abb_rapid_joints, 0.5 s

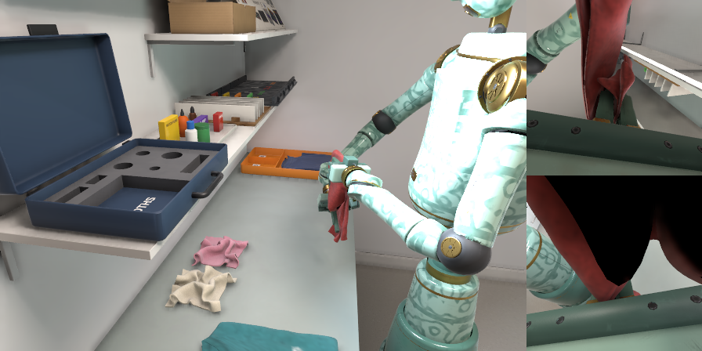R joints 38 32 -81 73 131 -57 -84, 331 -63 984, -23 76 -61, 96 29 0, 5. L joints 13 25 -51 110 -99 18 -69, 356 -69 1216, 37 -93 -1, 92 37 9, 4. Torso joints 606. Base. Camera 348 1017 1606, 20 -90 -38, -98 -22 0
T_ROB_R: MoveAbsJ [38.4,32.1,-80.6,72.8,130.7,-57.2,-84.2], vmax, fine, tool0;
T_ROB_R: g_MoveTo 4.7;
T_ROB_L: MoveAbsJ [12.6,25.0,-51.3,110.5,-99.5,18.0,-68.9], vmax, fine, tool0;
T_ROB_L: g_MoveTo 4.4;
Set_torso [605.8];
Set_base [0.0,0.0,0.0];

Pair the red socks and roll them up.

T_ROB_R: MoveAbsJ [38.8,33.3,-80.1,74.8,131.7,-58.2,-83.5], vmax, fine, tool0;
T_ROB_R: g_MoveTo 0.2;
T_ROB_L: MoveAbsJ [7.6,20.8,-44.4,110.5,-103.8,25.9,-34.5], vmax, fine, tool0;
T_ROB_L: g_MoveTo 0.2;
